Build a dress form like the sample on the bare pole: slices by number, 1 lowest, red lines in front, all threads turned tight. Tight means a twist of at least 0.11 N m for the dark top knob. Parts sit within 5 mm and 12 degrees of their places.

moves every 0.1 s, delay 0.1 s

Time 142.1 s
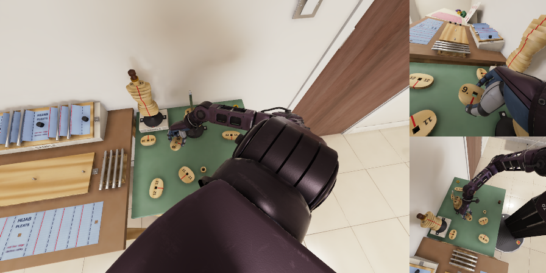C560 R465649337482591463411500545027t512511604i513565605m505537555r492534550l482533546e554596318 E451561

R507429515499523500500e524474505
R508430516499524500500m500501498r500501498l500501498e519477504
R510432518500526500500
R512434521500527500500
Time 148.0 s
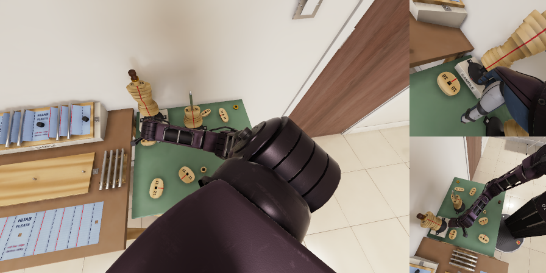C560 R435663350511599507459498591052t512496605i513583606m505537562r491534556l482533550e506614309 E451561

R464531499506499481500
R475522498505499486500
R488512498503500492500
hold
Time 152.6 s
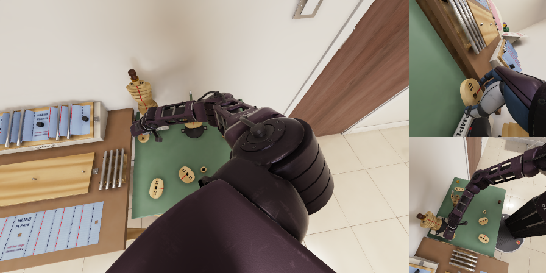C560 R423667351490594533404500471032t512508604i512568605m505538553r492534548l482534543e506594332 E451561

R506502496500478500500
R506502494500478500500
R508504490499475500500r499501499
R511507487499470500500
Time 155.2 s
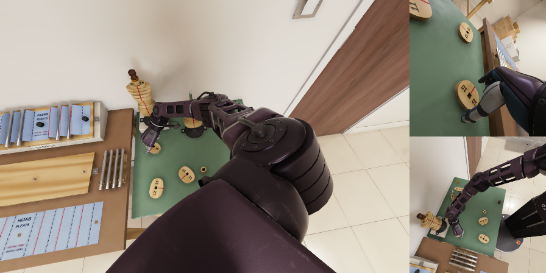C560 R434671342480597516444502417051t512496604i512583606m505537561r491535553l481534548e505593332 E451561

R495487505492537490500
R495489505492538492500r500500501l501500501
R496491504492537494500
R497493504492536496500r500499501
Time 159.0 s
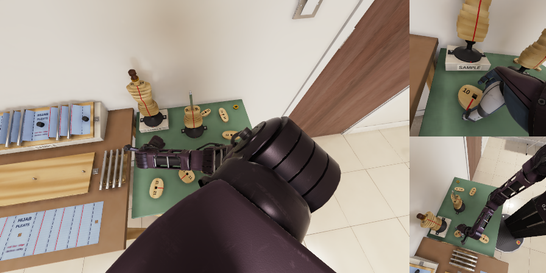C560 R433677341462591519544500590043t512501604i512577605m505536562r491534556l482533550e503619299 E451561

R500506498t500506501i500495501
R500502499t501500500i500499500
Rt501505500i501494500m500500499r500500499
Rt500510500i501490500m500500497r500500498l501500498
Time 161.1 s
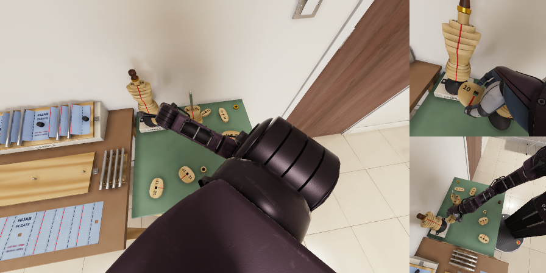C560 R451634358458591501502500600031t513509605i513568605m505537554r492535548l482534544e532612310 E451561

R523441521500473501500e552433558
R525438515500479501500t502516498m500500499r500501499e550423550
R528441509499488500500e544429533
R532451503499496500500
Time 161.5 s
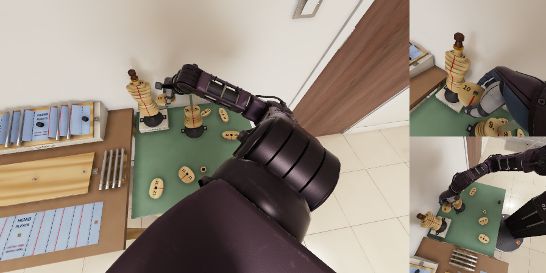C560 R460612364460591488469499595032t513509605i513568605m505538553r492535548l482535543e550587328 E451561

R536470500499501500500
R541490500500503500500
R539504501500504500500
R531511502
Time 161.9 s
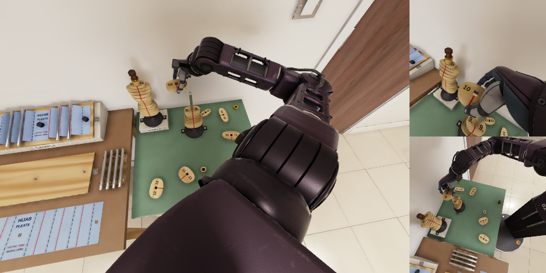C560 R475603365460591487470500595031t513509605i513568605m505538552r492536547l482535543e564577325 E451561

R519510502
R508506501
hold
hold
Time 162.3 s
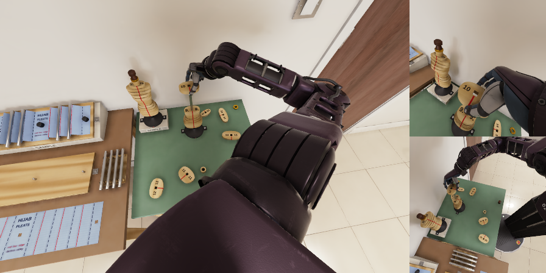C560 R482606366459591488472500596031t513509605i513568605m505538552r492536547l482535543e567579321 E451561

hold
hold
R499504500500502500500
R499508500500503500500
R499511500
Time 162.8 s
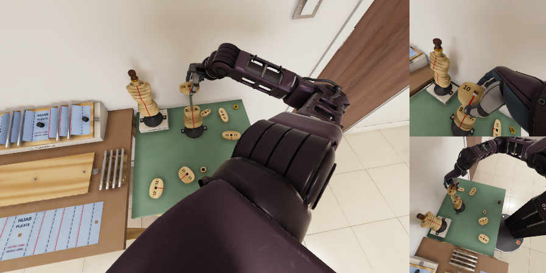C560 R482607366459591489474500596031t513509605i513568605m505538552r492536547l482535543e567580320 E451561

R499511499
R499511499
R499513499
R499515499
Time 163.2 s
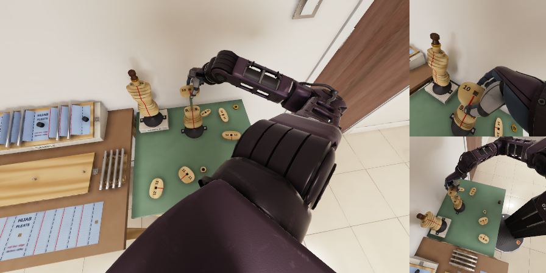C560 R481612366459591489474500597031t513509605i513568605m505538552r492536547l482535543e566582319 E451561

R499518500
R499529499
R500539500
R500546499
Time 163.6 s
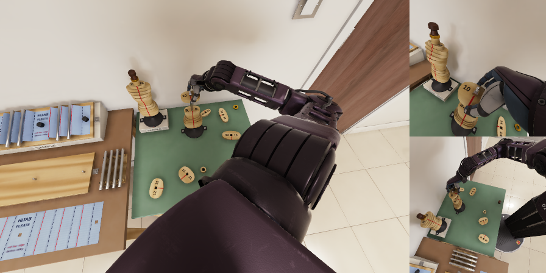C560 R481620366459591489474500597032t514508605i513568605m505538552r492536547l482535543e566585317 E451561

R499544499
R499534499
R499523499
R500511499
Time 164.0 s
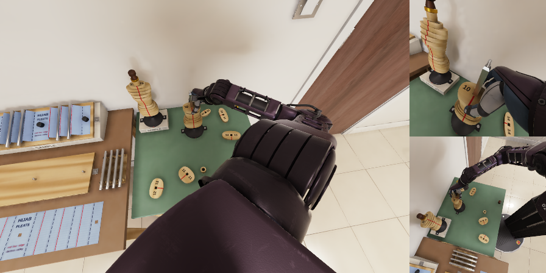C560 R481635366459591489474500597032t514508605i513568605m505538552r492536547l482535543e563593313 E451561

hold
hold
hold
Rt500512499i500488499
R499499500t500504500i500496500
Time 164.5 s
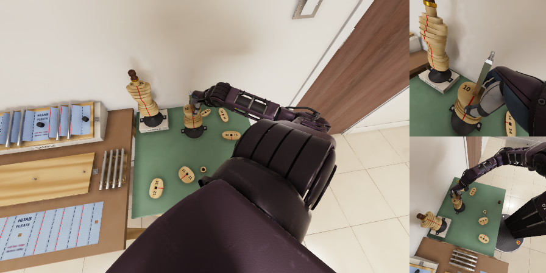C560 R482637366459591489474500597032t513508605i513568605m505538552r492536547l482535543e563594312 E451561

Rt500499500i500501500
Rt500497500i501503500
R499499499t500495500i500505500
R500498499t500484499i500517499m500499504r500500501l500500501
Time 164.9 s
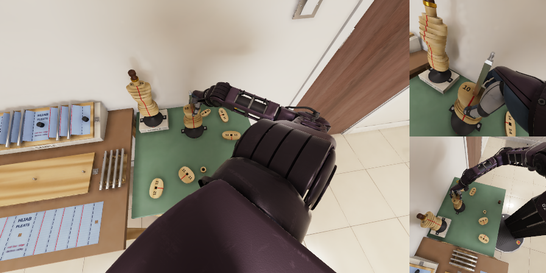C560 R482637366459591489474500597036t513505605i513571606m505538552r492536547l482535543e563594312 E451561

R503493500t500483498i500518498m500500505r500498505l501498505
R509487501t499488499i500513498m500501506r500499504l500499504
R520478499m500500505l500499502
R528474494m500500504r500500502l500500501
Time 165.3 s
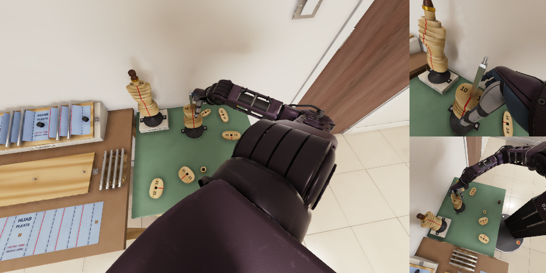C560 R485632366459591489474500597061t513489603i513589604m505538559r492535551l482534547e567590312 E451561

R530477479500499500500m500499503l500500501
R526485464500497499500
R517498451500496499500m500500501r500500502l500500501
R507510445500494500500m500500501l500500501
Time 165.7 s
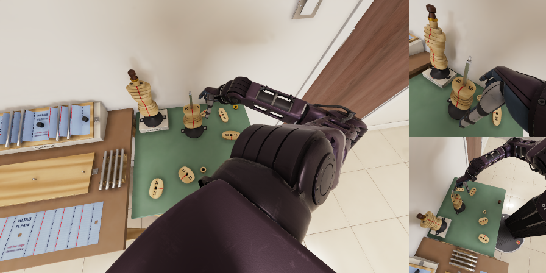C560 R495626355460591488472500596060t512490603i513589604m505537562r492534553l481533548e577585302 E451561

R496524446500494500500
R488533450500493500500r500499502l501499502
R482539456500492500500
R479542461500492500500
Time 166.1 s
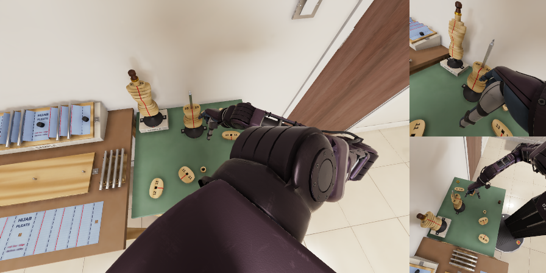C560 R492637336461591485463499593060t512490603i513589604m505537562r492534555l482533550e577593288 E451561

R478544463500491500500
R477545464500491500500
R478544465500491500500
R478544465499492500500
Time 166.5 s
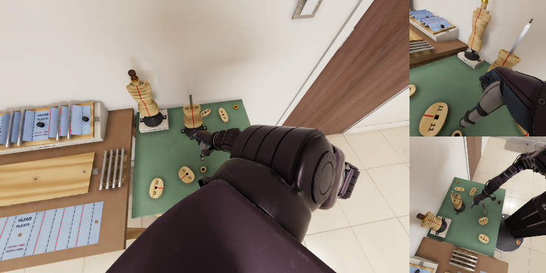C560 R484654322462591481453499588060t512490603i513589604m505537562r492533556l482532550e571602280 E451561

R479544466499492500500
R480541468499492500500
R484533475499493500500
R489523482
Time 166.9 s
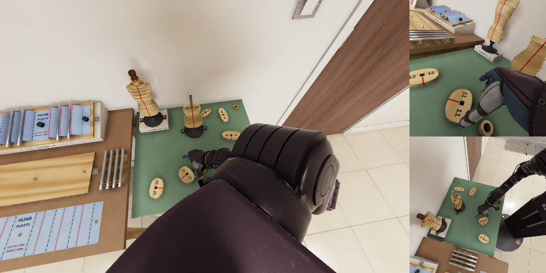C560 R477670310464590476444500583060t512490603i513589604m505537562r492533556l482532550e564609275 E451561

R494512491500498499500
hold
hold
hold
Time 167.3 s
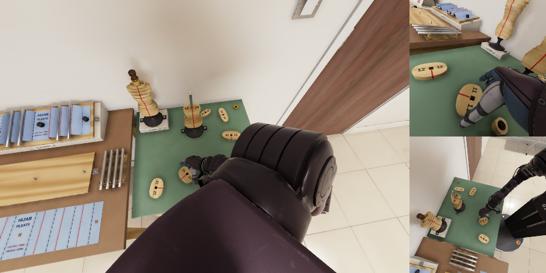C560 R476673308466591476443500582060t512490603i513589604m505537562r492533556l482532550e562610274 E451561

hold
hold
R499500500
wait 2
R499507500
R498514500
R498516499
R499512499
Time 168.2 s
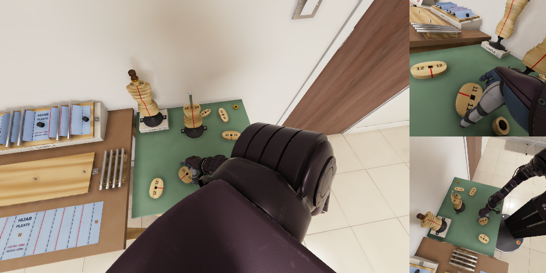C560 R475676308466591476443500582060t512490603i513589604m505537562r492533556l482532550e560611274 E451561

hold
hold
R499500500
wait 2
Rt501509501i500489501
hold
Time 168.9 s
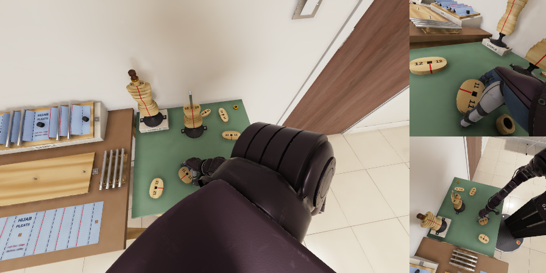C560 R476678308466591476443500582060t512490603i513589604m505537562r492533556l482532550e560612274 E451561

Rt500508501i500493501
hold
Rt500509502i500491502m500500499r500501498l500501499
Rt500515502i500483502m500500497r500500497l500500498
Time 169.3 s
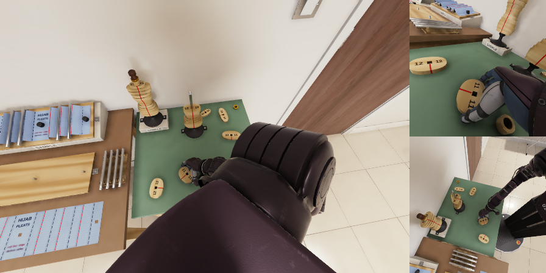C560 R476678308466591476443500582051t513496604i513583605m505537562r492533556l482532550e560612274 E451561

Rt501517502i501482502l501500498
R499499500m500500497r500500498l501500498
Ri501483501m500500497r500500498l501500498
Rr500500498l500500498
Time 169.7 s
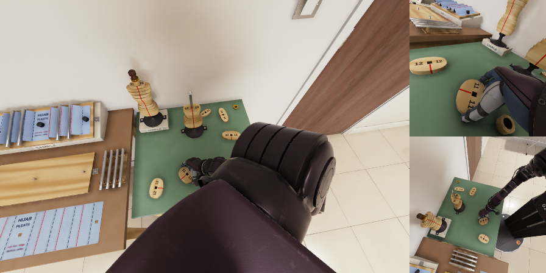C560 R476678308466591476443500582050t513496605i513581606m505537559r492534553l483533548e560612274 E451561

R499496500t500517501m500500497r500500498l500500498
R498489501
R496474505500498500500m500500498r500500498l500500498e509493514
R493457512500496500500m500500498r500500498
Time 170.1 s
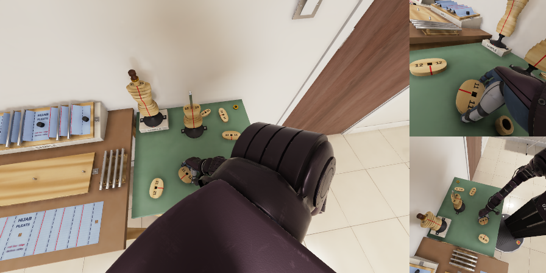C560 R475675309466591476443500582050t512496604i513580606m505537556r492533551l483533546e561611276 E451561

R490444519500494500500
R487438524500492500500
R485436526500490500500m500501498r499501499l500501499
R485436529500489500500
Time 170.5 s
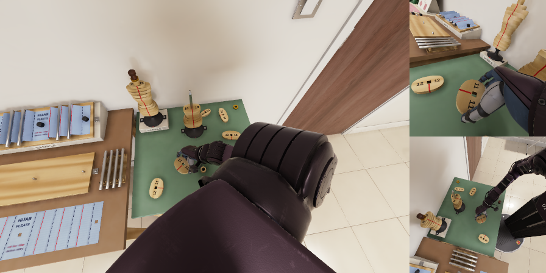C560 R472654316468591473436500577050t512496604i513580606m505537554r492533549l482533544e565604293 E451561

R486437531499488500500
R487438534499487500500
R491440536500485500500t501518502r500501499l500501499
R496441540500483500500
